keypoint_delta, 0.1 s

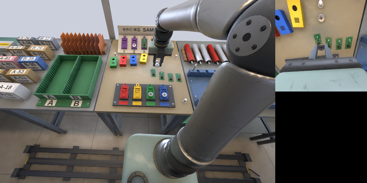R 108 437 462, 1 100 1, 100 0 -7, 23. Camera 513, 0 84 54, 100 0 0

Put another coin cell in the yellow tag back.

R472497458502500498493501499
